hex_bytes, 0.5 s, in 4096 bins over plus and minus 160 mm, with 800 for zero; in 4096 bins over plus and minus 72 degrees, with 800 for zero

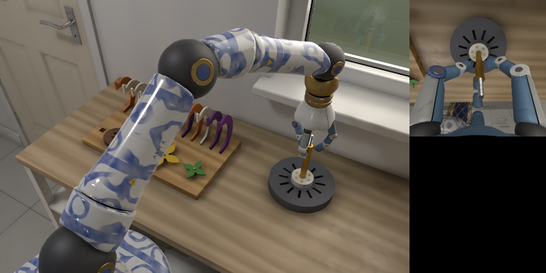R 245 666 674, 2 100 1, 48 0 -88, 31, tips 0 -21 147, 25 11 147, -19 11 147. Base. Camera 816, -1 68 73, 100 2 0

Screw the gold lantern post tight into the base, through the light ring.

8017FC8018028033A9CFD8008008007ED805804810808803800800800
